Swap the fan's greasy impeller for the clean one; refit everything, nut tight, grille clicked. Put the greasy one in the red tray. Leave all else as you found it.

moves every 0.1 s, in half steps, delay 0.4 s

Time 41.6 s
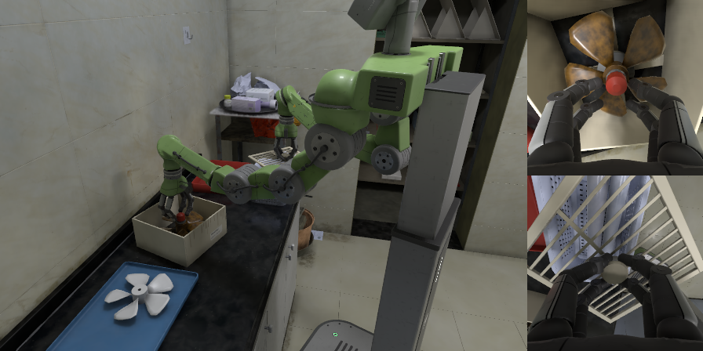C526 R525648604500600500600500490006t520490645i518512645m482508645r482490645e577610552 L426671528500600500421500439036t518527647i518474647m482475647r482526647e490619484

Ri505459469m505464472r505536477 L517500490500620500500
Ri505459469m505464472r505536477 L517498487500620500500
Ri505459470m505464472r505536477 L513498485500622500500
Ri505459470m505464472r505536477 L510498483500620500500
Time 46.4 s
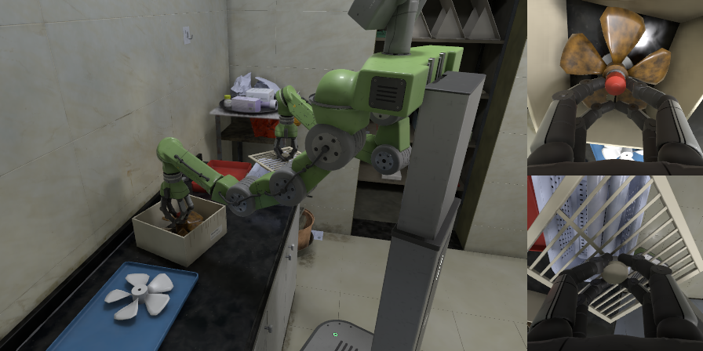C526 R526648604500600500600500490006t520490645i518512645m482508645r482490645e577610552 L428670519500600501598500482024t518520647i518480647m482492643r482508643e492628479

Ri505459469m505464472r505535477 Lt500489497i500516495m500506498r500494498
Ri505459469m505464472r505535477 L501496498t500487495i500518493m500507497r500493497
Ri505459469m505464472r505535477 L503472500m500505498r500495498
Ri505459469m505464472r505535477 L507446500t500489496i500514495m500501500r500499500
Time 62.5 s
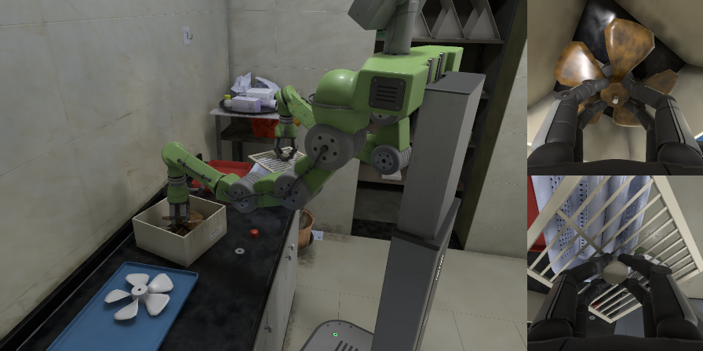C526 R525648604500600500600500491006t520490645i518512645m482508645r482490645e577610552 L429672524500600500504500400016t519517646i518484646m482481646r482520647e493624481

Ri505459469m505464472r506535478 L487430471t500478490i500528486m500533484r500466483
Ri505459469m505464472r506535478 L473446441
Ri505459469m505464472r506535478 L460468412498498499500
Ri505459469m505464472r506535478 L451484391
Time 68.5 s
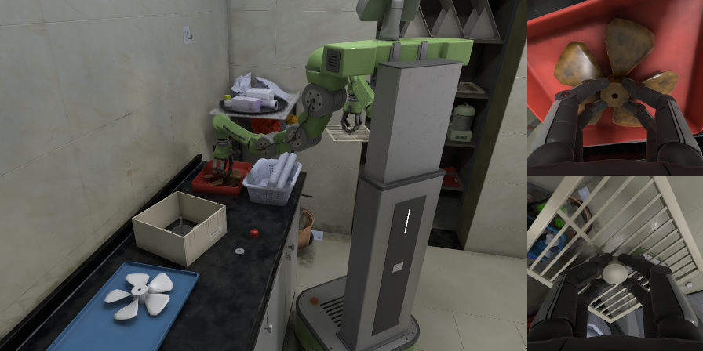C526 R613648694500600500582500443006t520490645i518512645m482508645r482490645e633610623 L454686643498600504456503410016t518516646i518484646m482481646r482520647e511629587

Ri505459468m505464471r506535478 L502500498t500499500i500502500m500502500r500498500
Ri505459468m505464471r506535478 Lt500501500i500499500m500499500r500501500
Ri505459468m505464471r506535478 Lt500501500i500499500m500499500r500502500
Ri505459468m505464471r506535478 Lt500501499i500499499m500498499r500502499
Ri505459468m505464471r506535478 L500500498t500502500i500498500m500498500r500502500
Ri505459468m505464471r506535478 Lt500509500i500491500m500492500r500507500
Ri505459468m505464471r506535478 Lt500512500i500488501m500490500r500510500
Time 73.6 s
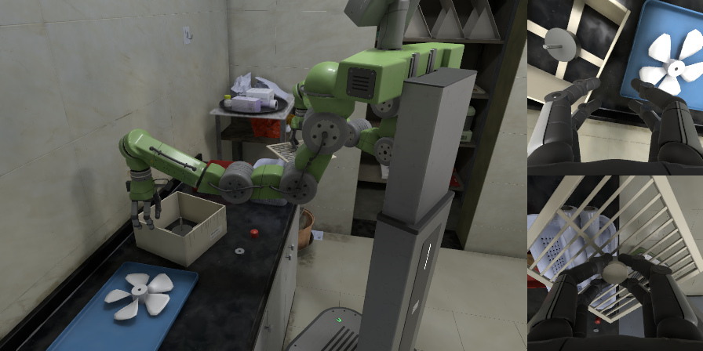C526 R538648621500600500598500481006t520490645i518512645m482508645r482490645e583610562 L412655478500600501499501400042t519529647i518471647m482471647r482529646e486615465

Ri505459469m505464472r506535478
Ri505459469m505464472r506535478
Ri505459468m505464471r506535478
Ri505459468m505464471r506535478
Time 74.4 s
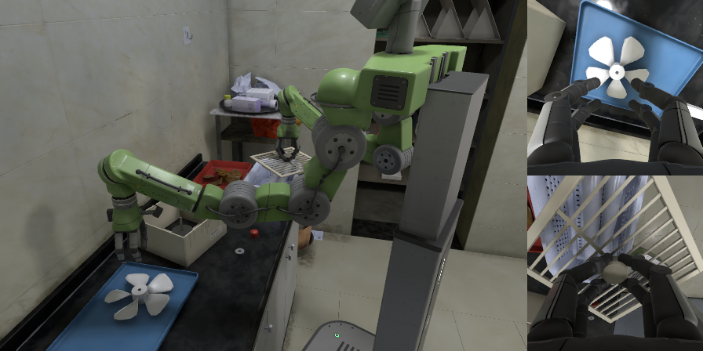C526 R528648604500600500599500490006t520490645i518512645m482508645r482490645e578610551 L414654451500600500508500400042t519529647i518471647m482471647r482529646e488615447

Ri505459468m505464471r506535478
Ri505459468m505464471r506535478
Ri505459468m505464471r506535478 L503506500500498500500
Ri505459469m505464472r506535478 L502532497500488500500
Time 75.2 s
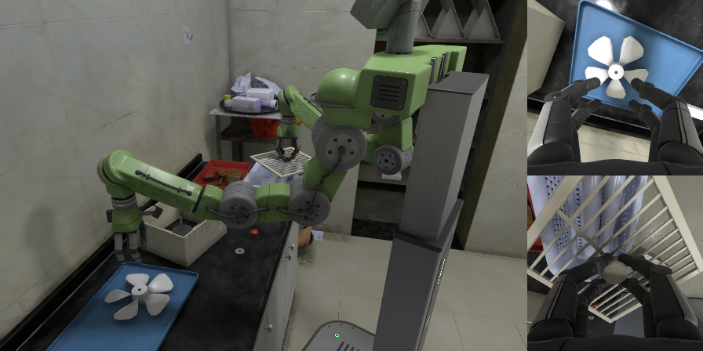C526 R528648603500600500599500490006t520490645i518512645m482508645r482490645e578610551 L414656450500600500509500400042t519529647i518471647m482471647r482529646e488617447

Ri505459468m505464471r506535478 L501562498500482503500
Ri505459469m505464472r506535478 L503544500500490503500
Ri505459469m505464472r506535478 L503536500
Ri505459468m505464471r506535478 L503532500
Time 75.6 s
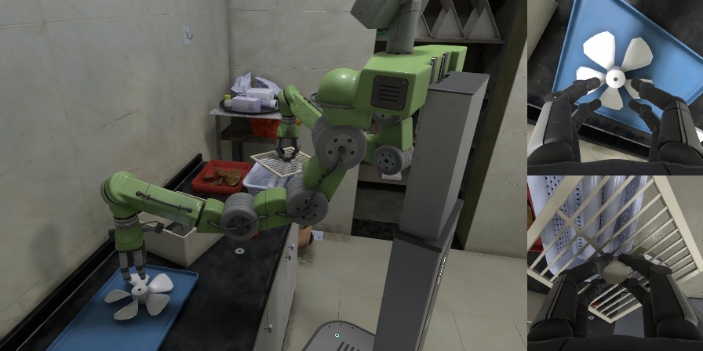C526 R527648603500600500599500490006t520490645i518512645m482508645r482490645e578610551 L414673449501600500529500404042t519529647i518471647m482471647r482529646e489627447

Ri505459468m505464471r506535478 L503528500
Ri505459468m505464471r506535478
Ri505459468m505464471r506535478 L502502501
Ri505459469m505464472r506535478
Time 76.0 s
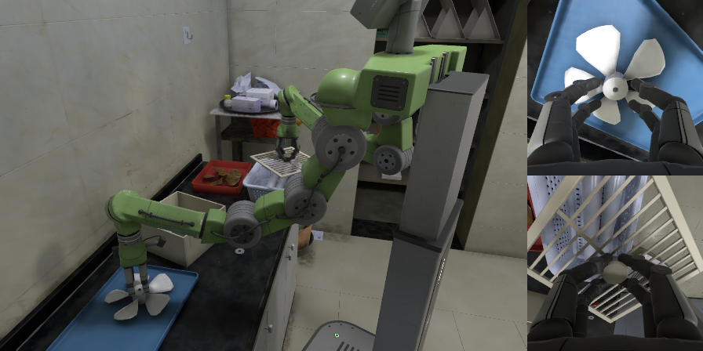C526 R528648603500600500599500490006t520490645i518512645m482508645r482490645e578610551 L413683449500600500535500406042t519529647i518471647m482471647r482529646e490630447

Ri505459469m505464472r506535478
Ri505459468m505464471r506535478 Lt500496500i500504500m500504500r500497500
Ri505459468m505464471r506535478 L502502497t500491500i500509500m500509500r500491500
Ri505459468m505464471r506535478 Lt500488500i500512500m500512500r500488500
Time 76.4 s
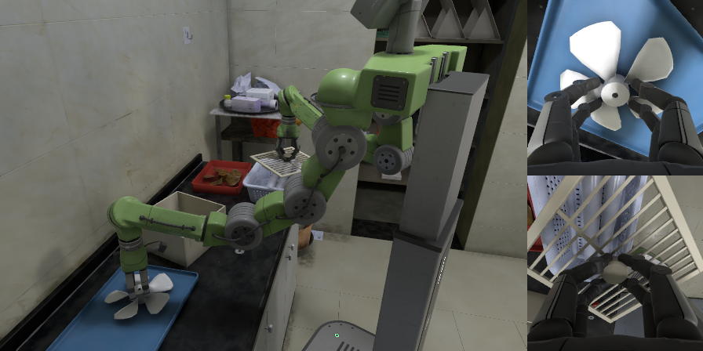C526 R528648603500600500599500490006t520490645i518512645m482508645r482490645e578610551 L413686449499600500535500406042t519529647i518471647m482471647r482529646e490631447

Ri505459469m505464472r506535478 Lt500488500i500512500m500512500r500488500
Ri505459469m505464472r506535478 Lt500499500i500502500m500509500r500491500
Ri505459468m505464471r506535478 Lt500492496i500514494m500511495r500489495
Ri505459468m505464471r506535478 L503500500500498500500t500484492i500526488m500523489r500478489
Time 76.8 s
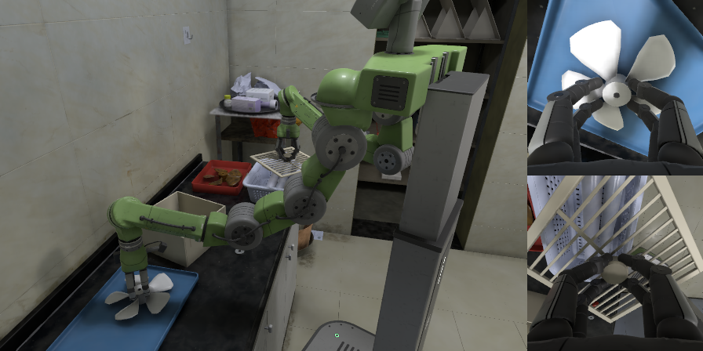C526 R528648603500600500599500490006t520490645i518512645m482508645r482490645e578610551 L413686449499600500535500406028t519522647i518478647m482477647r482523646e490631447

Ri505459468m505464471r506535478 L500498500500500500500t500478490i500532484m500528485r500472485
Ri505459468m505464471r506535478 Lt499485494i500523490m500517492r500482492
Ri505459469m505464472r506535478 Lm500516493
Ri505459469m505464472r506535478 L503496500
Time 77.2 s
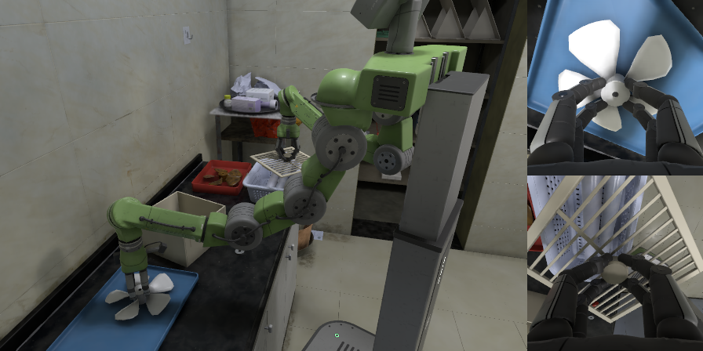C526 R528648603500600500599500490006t520490645i518512645m482508645r482490645e578610551 L413686449500600500535500406023t519520646i518480646m482483646r482518646e490631447

Ri505459468m505464471r506535478 L503492500r500484493
Ri505459468m505464471r506535478 L503482500
Ri505459468m505464471r506535478 L503462500
Ri505459469m505464472r506535478 L503442500
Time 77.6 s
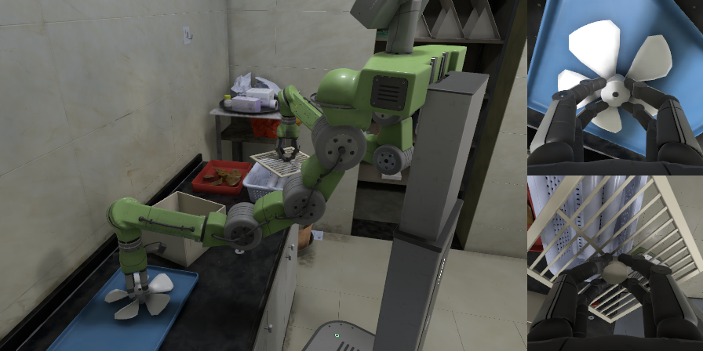C526 R527648603500600500599500490006t520490645i518512645m482508645r482490645e578610551 L413686449500600500535500406023t519519646i518480646m482483645r482517645e490631447

Ri505459469m505464472r506535478 L503426500t499484493i500526488m500519491r500481492
Ri505459468m505464471r506535478 L503420500t499481492i500529486m500522489r500478490
Ri505459468m505464471r506535478 L502416501t499479491i500532484m500525488r500475489
Ri505459468m505464471r506535478 L502418504r500475488
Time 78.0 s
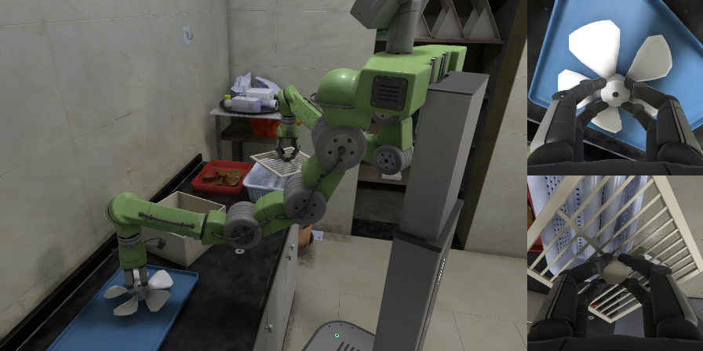C526 R527648603500600500599500490006t520490645i518512645m482508645r482490645e578610551 L413679449499600500535500406023t519519646i518480646m482483645r482517645e490629447

Ri505459468m505464471r506535478 L505418511i500531484
Ri505459469m505464472r506535478 L509426529
Ri505459469m505464472r506535478 L515444562
Ri505459468m505464471r506535478 L522466594
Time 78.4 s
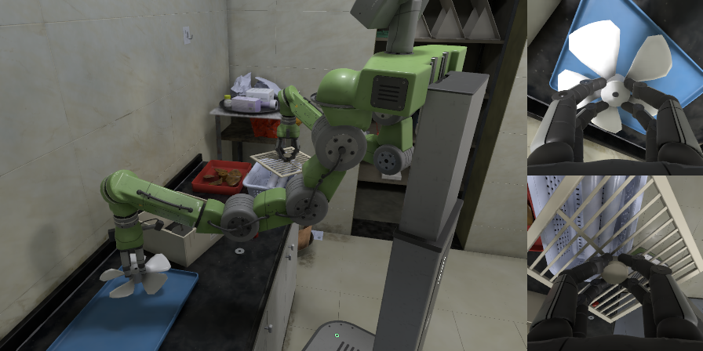C526 R527648603500600500599500490006t520490645i518512645m482508645r482490645e578610551 L413663449499600500535500406022t519519646i518480646m482483645r482517645e488622447

Ri505459468m505464471r506535478 L528484616
Ri505459468m505464471r506535478 L530494627
Ri505459469m505464472r506535478 L530498631501502498500
Ri505459469m505464472r506535478 L531498630
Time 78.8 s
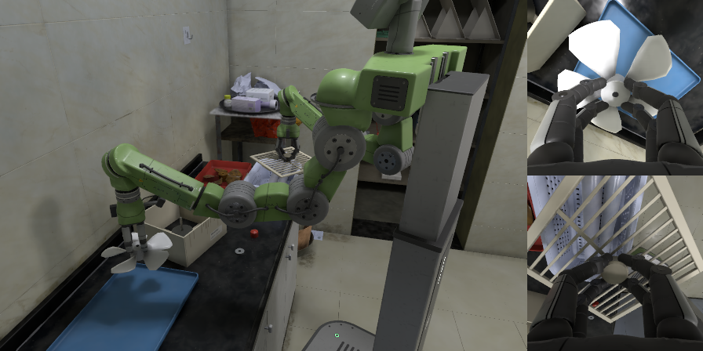C526 R528648603500600500599500490006t520490645i518512645m482508645r482490645e578610551 L416651464500600500535500406022t519519646i518480646m482483645r482517645e488615452

Ri505459468m505464471r506535478 L531498630
Ri505459468m505464471r506535478 L531498630
Ri505459468m505464471r506535478 L529496628502502501500
Ri505459469m505464472r506535478 L529496621
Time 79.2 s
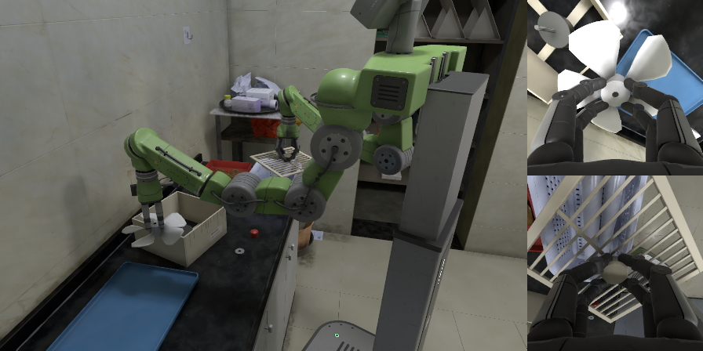C526 R528648603500600500599500490006t520490645i518512645m482508645r482490645e578610551 L421651488500600499534499406022t519519646i518480646m482483645r482517645e489615464

Ri505459469m505464472r506535478 L526496599
Ri505459468m505464471r506535478 L519498570
Ri505459468m505464471r506535478 L510498534
Ri505459468m505464471r506535478
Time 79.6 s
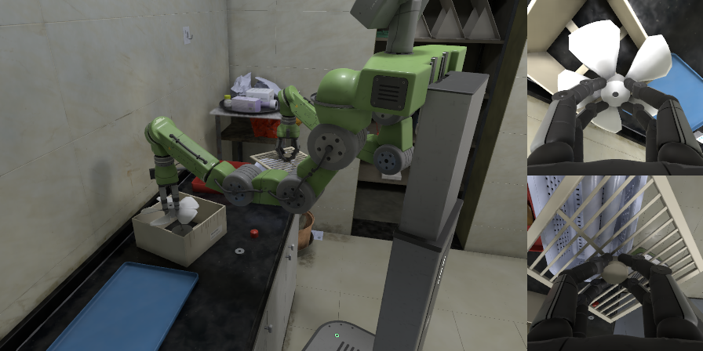C526 R528648603500600500599500490006t520490645i518512645m482508645r482490645e578610551 L427651514500600499533499406022t519519646i518480646m482483645r482517645e489615478

Ri505459469m505464472r506535478 Le506460495
Ri505459469m505464472r506535478 Lr501476489e506460495
Ri505459468m505464471r506535478 Li501532483r501476489
Ri505459468m505464471r506535478
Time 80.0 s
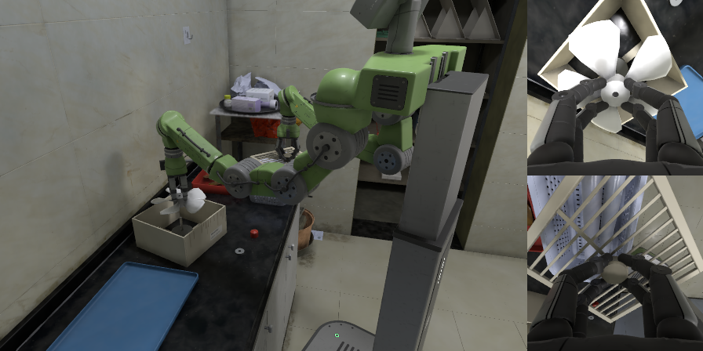C526 R528648603500600500599500490006t520490645i518512645m482508645r482490645e579610551 L429651524500600500533500406022t519519646i518480646m482483645r482517645e489614483

Ri505459468m505464471r506535478
Ri505459469m505464472r506535478 L501498496
Ri505459469m505464472r506535478
Ri505459468m505464471r506535478
Ri505459468m505464471r506535478
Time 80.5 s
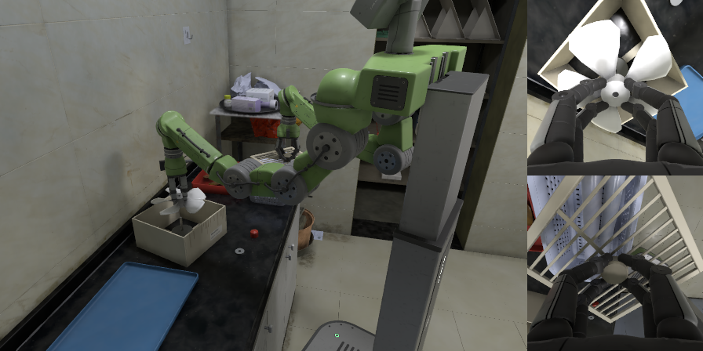C526 R528648603500600500599500490006t520490645i518512645m482508645r482490645e579610551 L429651524500600500533500406022t519519646i518480646m482484645r482517645e489615483

Ri505459468m505464471r506535478
Ri505459469m505464472r506535478 L502508497
Ri505459469m505464472r506535478 L501524498498500499500
Ri505459468m505464471r506535478 L501534498500500497500
Ri505459468m505464471r506535478 L501532498e498510499
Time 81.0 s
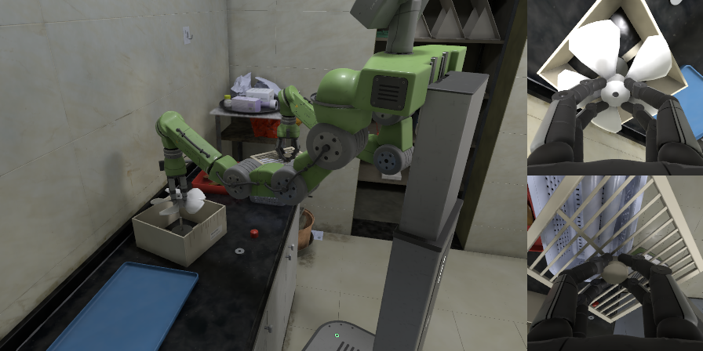C526 R528648603500600500599500490006t520490645i518512645m482508645r482490645e579610551 L429651524500600500533500406022t519519646i518480646m482484645r482517645e489615483

Ri505459468m505464471r506535478 L500528497e500508500
Ri505459469m505464472r506535478 L501526498500500500500i501532483m501524489r501476489e501506498
Ri505459469m505464472r506535478 L502518497
Ri505459468m505464471r506535478
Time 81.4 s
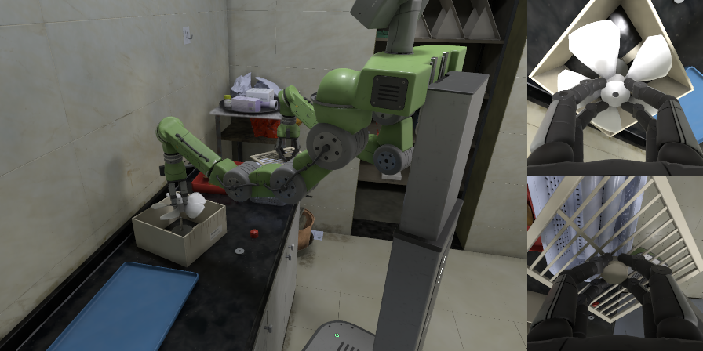C526 R528648603500600500599500490006t520490645i518512645m482508645r482490645e579610551 L429657524502600500533499406022t519519646i518480646m482484645r482517645e489617483

Ri505459468m505464471r506535478
Ri505459468m505464471r506535478
Ri505459468m505464471r506535478
Ri505459469m505464472r506535478 L503502500501500498500
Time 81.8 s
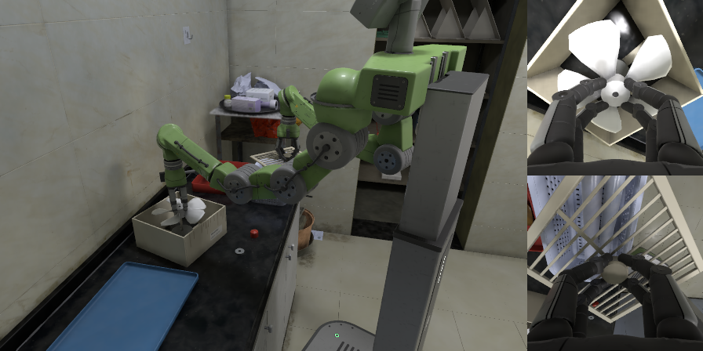C526 R528648603500600500599500490006t520490645i518512645m482508645r482490645e579610551 L428661524502600500533499406022t519519646i518480646m482484645r482517645e490618482

Ri505459469m505464472r506535478 L501506498
Ri505459468m505464471r506535478 L501508498
Ri505459468m505464471r506535478 L501506498i501532482m501524489r501476489
Ri505459468m505464471r506535478 L503504500
Ri505459469m505464472r506535478 L501504498i501532482m501524489r501476489
Ri505459469m505464472r506535478 L502504497t499479490i501532482m501524489r501476489
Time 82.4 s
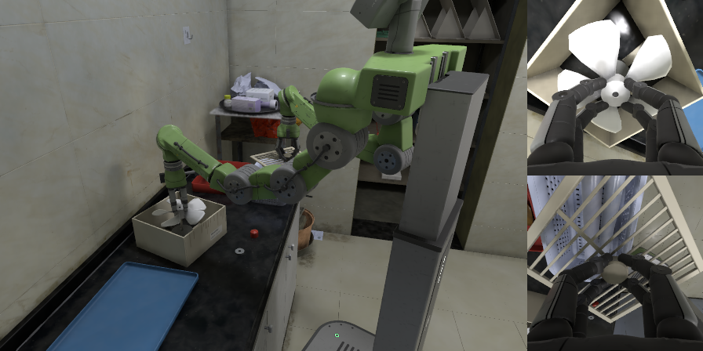C526 R528648603500600500599500490006t520490645i518512645m482508645r482490645e579610551 L428663524503600500533499406022t519519646i518480646m482484645r482517645e489619482

Ri505459468m505464471r506535478 L502506497i501532482m501524489r501476489
Ri505459468m505464471r506535478 Li501532482m501524489r501476489
Ri505459468m505464471r506535478 L503500500i501532482m501524489r501477489
Ri505459469m505464472r506535478 Li501532482m501524489r501477489
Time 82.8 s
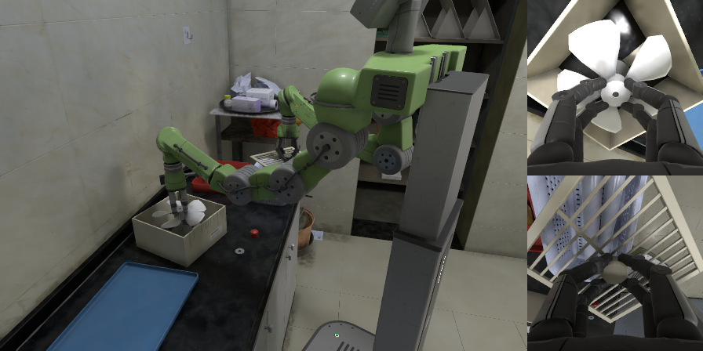C526 R528648603500600500599500490006t520490645i518512645m482508645r482490645e579610551 L428664524502600500533499406022t519519646i518481646m482484645r482517645e490619482

Ri505459469m505464472r506535478 Li501532483m501523490r501477490
Ri505459468m505464471r506535478 Li501532483m501523490r501477490
Ri505459468m505464471r506535478 L501514498i501532482m501523489r501477489
Ri505459468m505464471r506535478 L501538498i501532482m501524489r501477489
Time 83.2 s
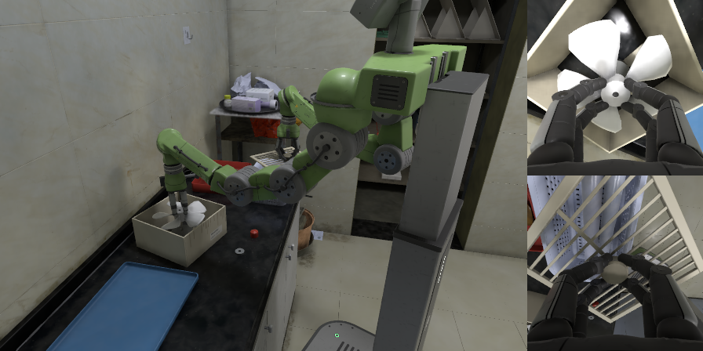C526 R528648603500600500599500490006t520490645i518512645m482508645r482490645e579610551 L428665524503600500533499406022t519519646i518481646m482484645r482517645e490620482

Ri505459469m505464472r506535478 L502550497i501533482m501524489r501477489
Ri505459469m505464472r506535478 L502546497i501533482m501523490r501477490
Ri505459468m505464471r506535478 L501534498i501533482m501523490r501477490
Ri505459468m505464471r506535478 L503522500i501533482m501523490r501477490
Ri505459468m505464471r506535478 L504510498i501533482m501523490r501477490
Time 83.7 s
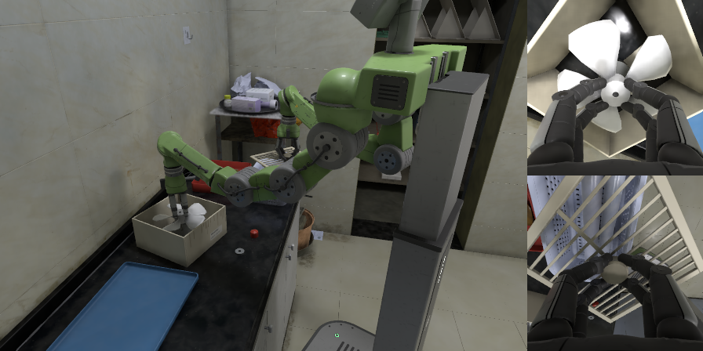C526 R528648603500600500599500490006t520490645i518512645m482508645r482490645e579610551 L428670524503600500533499406022t519519646i518481646m482484645r482517645e490622482

Ri505459469m505464472r506535478 L504502498i501533482m501523490r501477490
Ri505459469m505464472r506535478 Li501533482m501523490r501477490
Ri505459468m505464471r506535478 Li501533482m502523490r502477490
Ri505459468m505464471r506535478 L501500498t499481492i501530484m501521491r501479491
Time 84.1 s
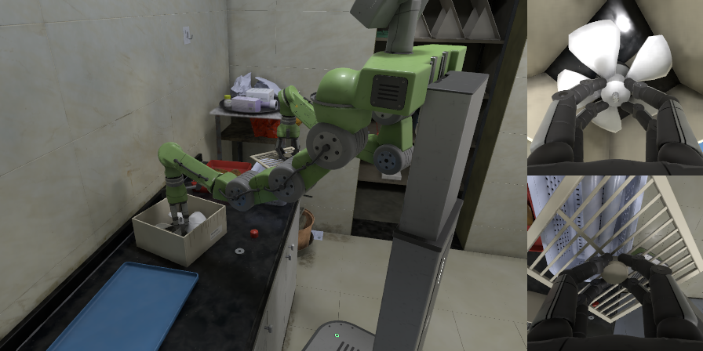C526 R528648603500600500599500490006t520490645i518512645m482508645r482490645e579610551 L428677524503600500533499406022t519519646i518481646m482484645r482517645e491624481

Ri505459468m505464471r506535478 Lt499491497i501514495m501510497r501490497
Ri505459469m505464472r506535478 Lt500501500i500500501m500500501r500500501
Ri505459469m505464472r506535478 Li500499500m500499500r500501500
Ri505459468m505464471r506535478 Lt500502500i500498500m500499500r500501500
Ri505459468m505464471r506535478 Lt500502499i500498499m500498499r500502499
Ri505459468m505464471r506535478 Lt500504500i500496500m500496500r500503500
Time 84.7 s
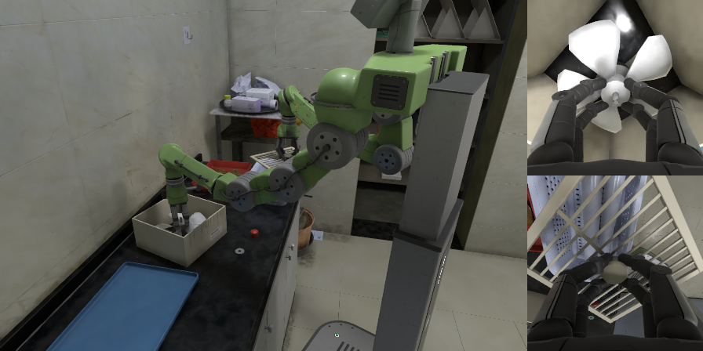C526 R528648603500600500599500490006t520490645i518512645m482508645r482490645e578610551 L428677524502600500533499406023t519520646i518480646m482483646r482518646e491624481

Ri505459469m505464472r506535478 Lt499508500i500492500m500490500r500510500
Ri505459469m505464472r506535478 L501498498500502500500t499507501i500491501m500491501r500511501
Ri505459468m505464471r506535478 Lt499504501r500507501
Ri505459468m505464471r506535478 L504496498500500500500i500498500m500495501r500505501
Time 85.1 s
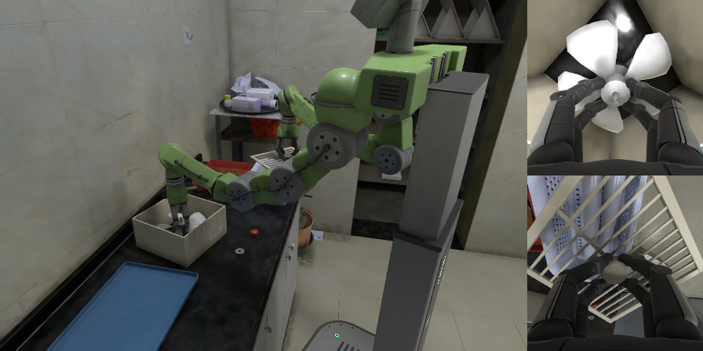C526 R528648603500600500599500490006t520490645i518512645m482508645r482490645e578610551 L428677524502600500533499406029t519523645i518478646m482480645r482520645e491624481

Ri505459468m505464471r506535478 L504474498r500503501
Ri505459469m505464472r506535478 L503442500i500501500m500496501
Ri505459469m505464472r506535478 L500416500m500499500r500501500
Ri505459468m505464471r506535478 L501412498r500499500
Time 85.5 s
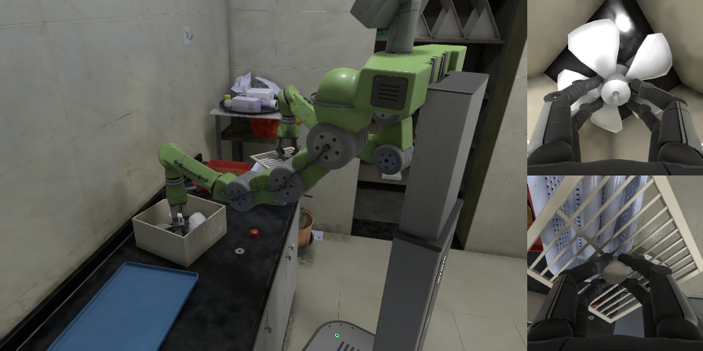C526 R528648603500600500599500490006t520490645i518512645m482508645r482490645e578610551 L428677524502600500532499405043t518529647i518470647m482473646r482528646e491624481

Ri505459468m505464471r506535478 L502434497m500501500
Ri505459468m505464471r506535478
Ri505459469m505464472r506535478
Ri505459469m505464472r506535478 L501498498
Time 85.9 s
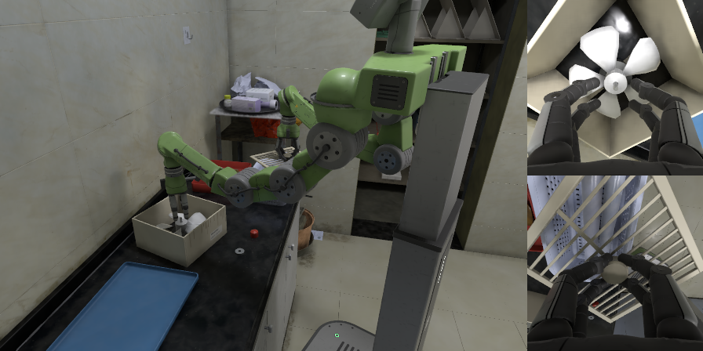C526 R528648603500600500599500490006t520490645i518512645m482508645r482490645e579610551 L428663524502600500533499405042t518529647i518471647m482470647r482530647e490619482

Ri505459468m505464471r506535478
Ri505459468m505464471r506535478 Lt500504501i500497501m500496501r500504501
Ri505459468m505464471r506535478 Lt500516503i500484503m500484503r500516503
Ri505459469m505464472r506535478 Lt500532503i500468503m500468503r500532503
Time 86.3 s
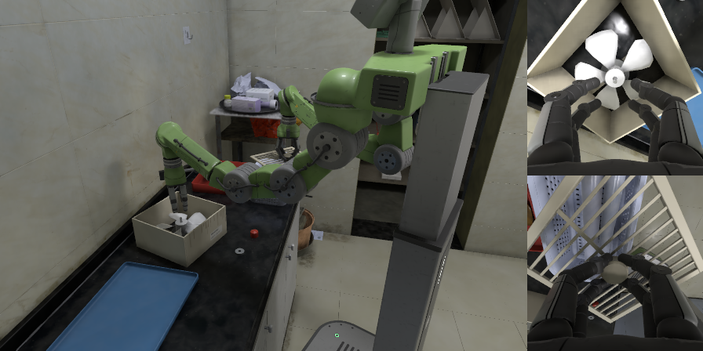C526 R528648603500600500599500490006t520490645i518512645m482508645r482490645e578610551 L428659524503600500533499405042t518529647i518471647m482471647r482529647e489617482

Ri505459469m505464472r506535478 Lt500538499i500461499m500461499r500539499
Ri505459468m505464471r506535478 Li500469497m500469497r500531497
Ri505459468m505464471r506535478 Lt500516496m500483496
Ri505459468m505464471r506535478
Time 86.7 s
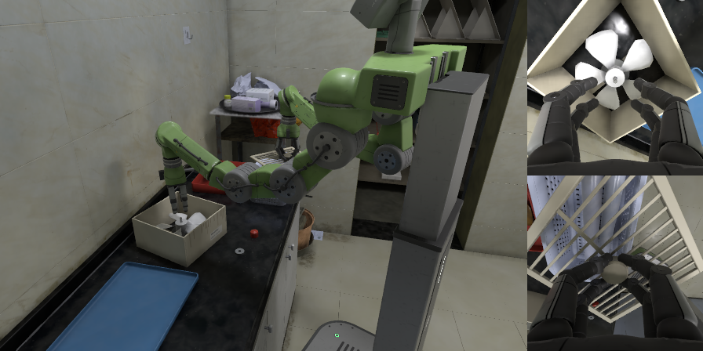C526 R528648603500600500599500490006t520490645i518512645m482508645r482490645e579610551 L428659524503600500533499405072t518545650i518457650m482457650r482543650e489617482

Ri505459469m505464472r506535478 Lr500502499
Ri505459469m505464472r506535478
Ri505459468m505464471r506535478 Lt500498501i500501500m500501500r500499500
Ri505459468m505464471r506535478 L525498489500502500500t500488501i500507500m500507500r500494500
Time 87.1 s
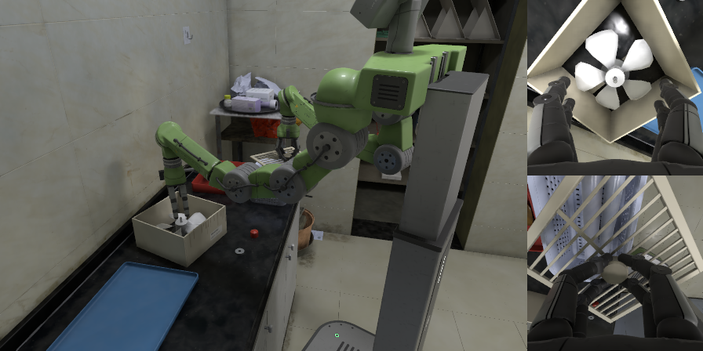C526 R528648603500600500599500490006t520490645i518512645m482508645r482490645e579610551 L428659524503600500533499405126t518573647i518426647m482427647r482573647e489617482

Ri505459468m505464471r506535478 L559498476500506500500t500486501i500512500m500512500r500488500
Ri505459469m505464472r506535478 L591500461500508500500m500511500
Ri505459469m505464472r506535478 L607498456500510500500t500494499i500510499m500511499r500490499
Ri505459468m505464471r506535478 L615498452500510500500t500496499i500510499m500511499r500490499
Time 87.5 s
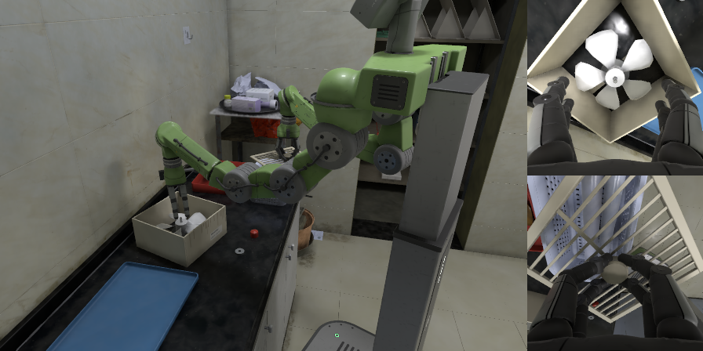C526 R528648603500600500599500490006t520490645i518512645m482508645r482490645e579610551 L430659523502600500532499405126t518571647i518428647m482428647r482572647e490618482

Ri505459468m505464471r506535478 L622500449500512500500t500496500i500510500m500511500r500489500
Ri505459468m505464471r506535478 L623506447498512499500t500494500i500511500m500512500r500488500
Ri505459469m505464472r506535478 L620512448498512499500t500493500i500512498m500513495r500487497
Ri505459469m505464472r506535478 L598538459498514499500t500492500i500511495m500512492r500488494
